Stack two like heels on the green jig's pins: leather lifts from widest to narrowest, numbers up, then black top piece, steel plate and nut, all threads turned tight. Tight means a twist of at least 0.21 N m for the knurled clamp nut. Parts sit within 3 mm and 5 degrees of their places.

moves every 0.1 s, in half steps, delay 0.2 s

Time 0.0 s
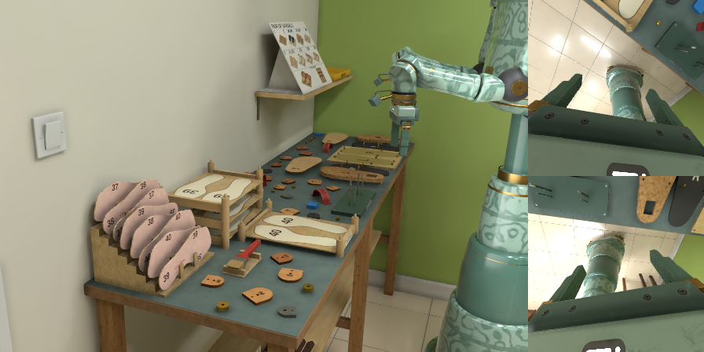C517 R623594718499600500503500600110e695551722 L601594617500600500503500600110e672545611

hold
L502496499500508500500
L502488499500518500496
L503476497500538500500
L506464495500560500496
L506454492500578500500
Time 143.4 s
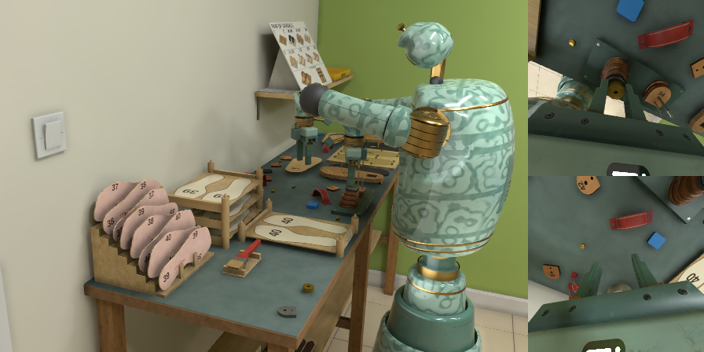C517 R540628704502600500541500409052e598588743 L578638674499600499512501599027e540559617

L503500500499606498500e489546493
L502500499499610498500
L502500499497610500500
L502500499498608501500
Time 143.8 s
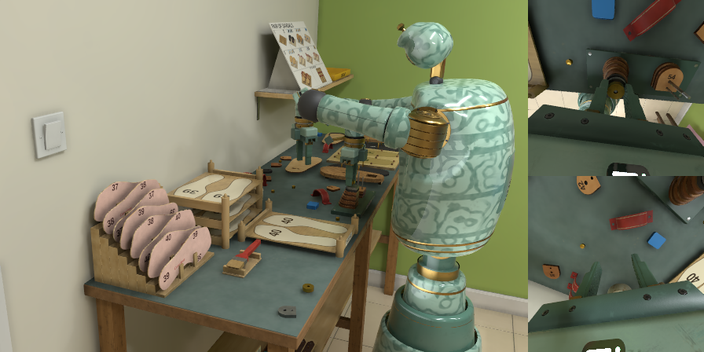C517 R540628704502600500541500409052e598588743 L578638674499600499557501582027e539564617

L502500499499608498500e496544495
L502500499497610500500
L502500499497610500500
L499500498500608500500e499544493
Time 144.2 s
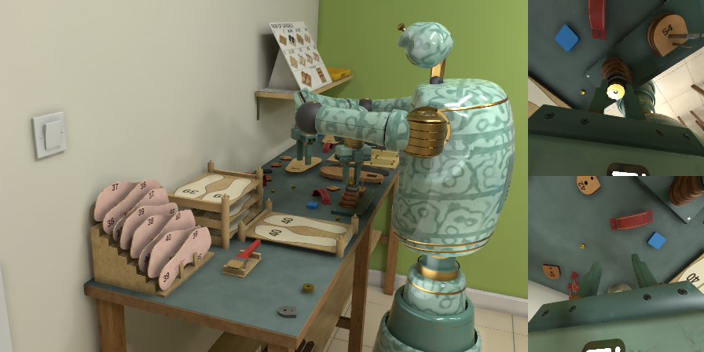C517 R540628705502600500541500409052e598588743 L578638674499600499598501519027e538573615

L499500498500608500500
L499500498499610498500
L499500498497610500500e506540498
R500500500 L499500498497608500500
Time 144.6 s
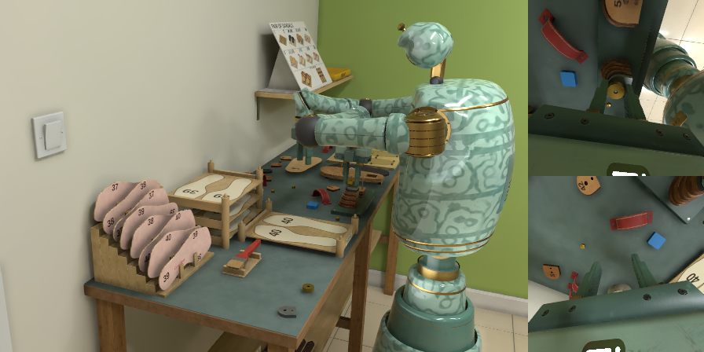C517 R540628705502600500541500409052e598588743 L578638674499600499583501444027e538581615

L499500498500608500500
L497500500500608500500e509540498
L497500500499610498500
L498500501499610498500
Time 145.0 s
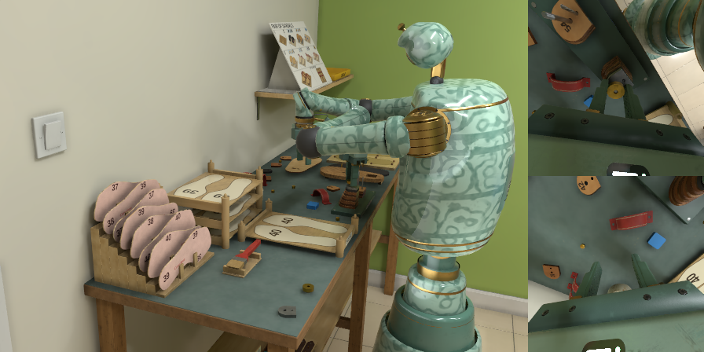C517 R540628705502600500541500409052e598588743 L578638674499600499519499402027e539589614

L498500501500610500500e514540501
L498500501500608500500
L498500501500608500500e518540500
L498500501500608500500e516528500
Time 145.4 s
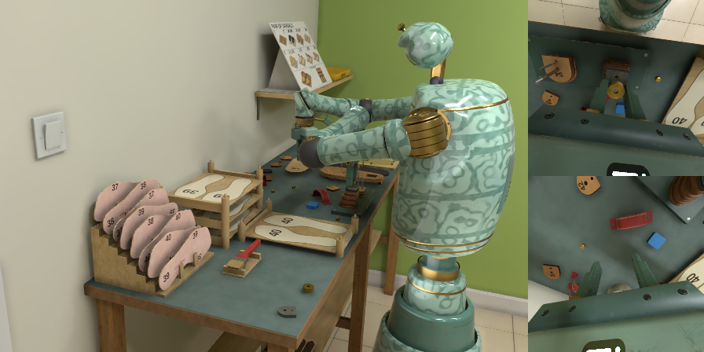C517 R540628704502600500541500409052e598589743 L578639674499600499444499417027e541597614

L498500501500610500500e508516501
L498500501500610500500e501504502
L498500501500608500500e498498501
L498500501499608498500
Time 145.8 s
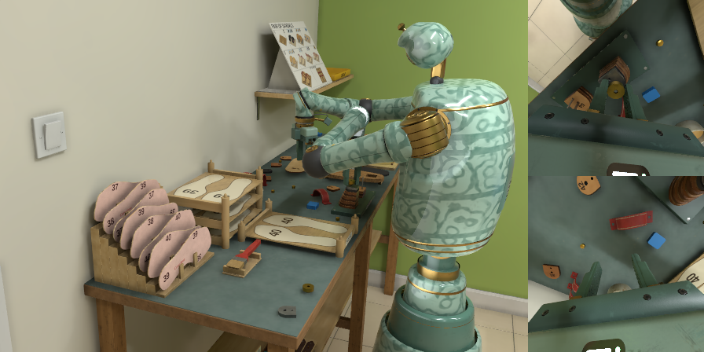C517 R540628704502600501541500409052e598588743 L578639674499600499402499480027e544603614

L498500501499610498500e504506502
L500500500500602500500
L501500502500566500500
hold
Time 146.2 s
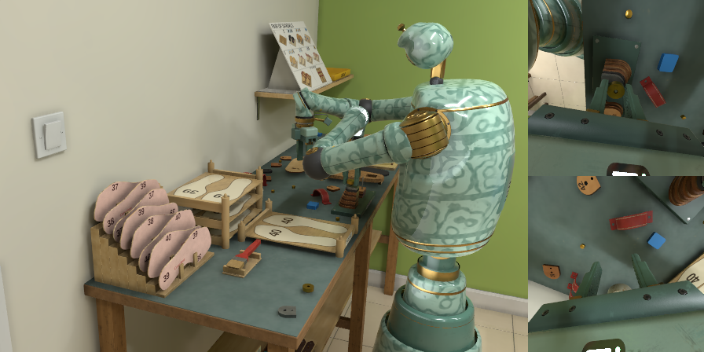C517 R540628704502600500541500409052e598589743 L578639674499600499416500555027e544604614

hold
L501500502500500500500
hold
L500500500500500500510
L500500500500498500509
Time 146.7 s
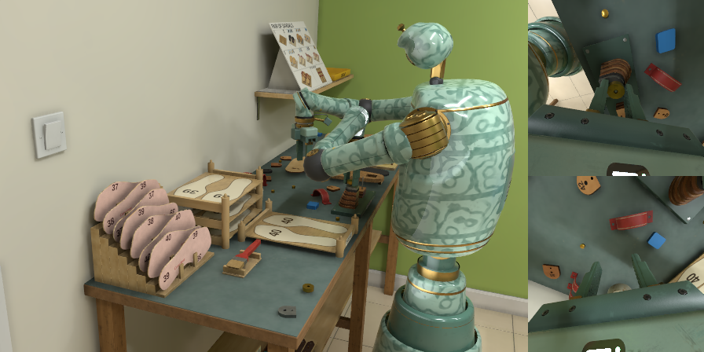C517 R540628704502600501541500409052e598589743 L578639674499600499436500577027e545605614

hold
L503500500
L503500500500494500500
L502500499500458500500
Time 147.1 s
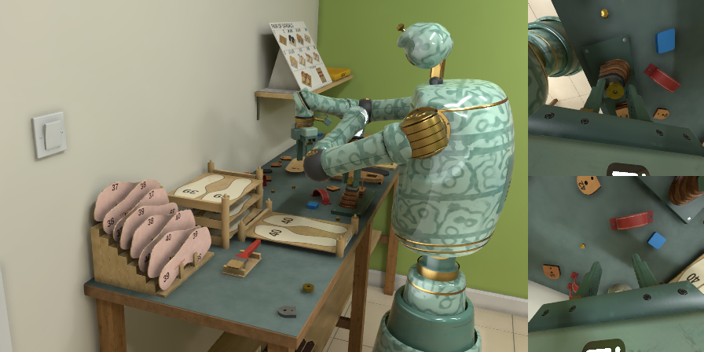C517 R540628705502600500541500409052e598589743 L577639674499600499436500577037e545605614

L500498500501416502500
L500496500501394502500e484464500
L502496499501390502500
L502498499503390500500
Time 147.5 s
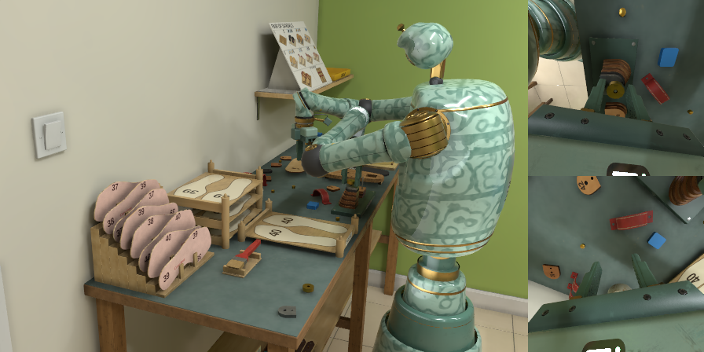C517 R540628705502600500541500409052e598589743 L578639674499600499411499546036e543601614

L500498500503390500500e486464499
L500498500500392500500
L502498499500392500500
L502498499501390502500e491462502
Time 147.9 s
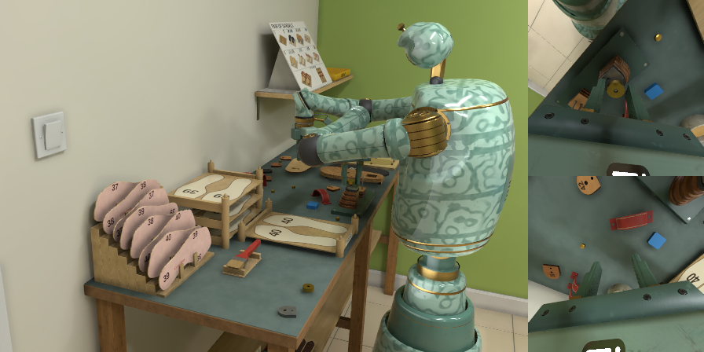C517 R540628704502600500541500409052e598589743 L578638674499600499405499470036e540594614

L500498500503390500500
L500498500503390500500
L500496500500390500500
L502496499500392500500e497464503
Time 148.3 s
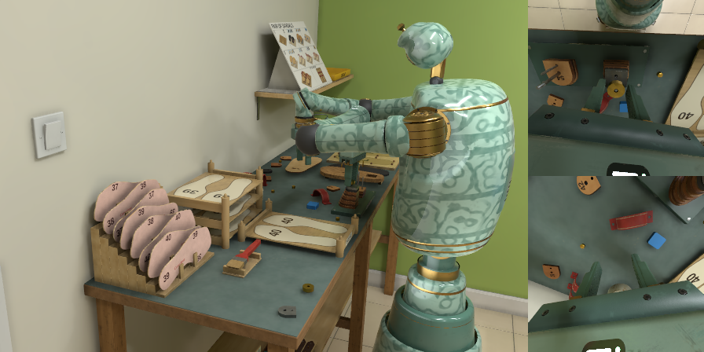C517 R540628704502600500541500409052e598589743 L578638674499600500454499411036e538586614

L503498500500392500500
L502498499501390502500
L500498500501390502500
L502498499503392500500
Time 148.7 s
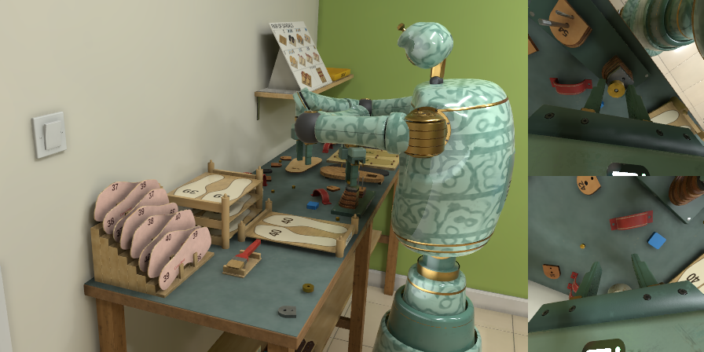C517 R540628705502600500541500409052e598588743 L578638674499600499530499405036e538578615

L502498499502392499500
L502498499500390500500e506464508
L500496500500390500500
L500498500501392502500
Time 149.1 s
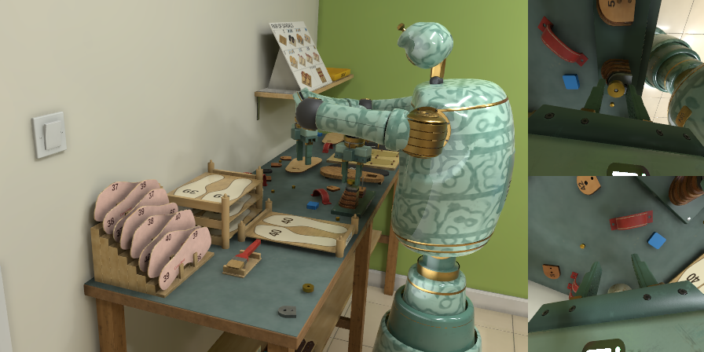C517 R540628705502600500541500409052e598589743 L578638674499600499584501445036e538568616

L500498500501392502500
L502498499501390502500
L500496500503390500500
L502496499503390500500
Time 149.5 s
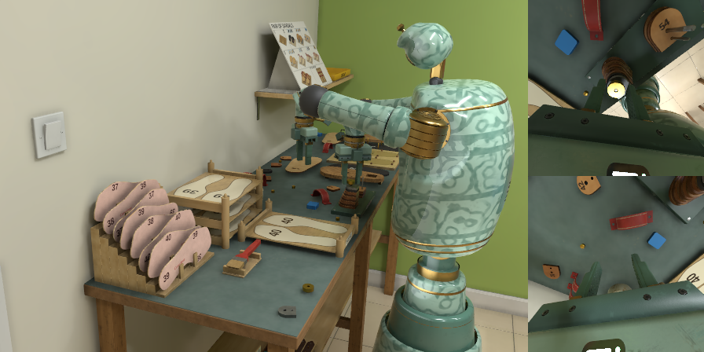C517 R540628705502600500541500409052e598589743 L578638674499600499595502530036e540560618

L502498499502398499500
L502498499500434500500
L500498500500474500500
hold
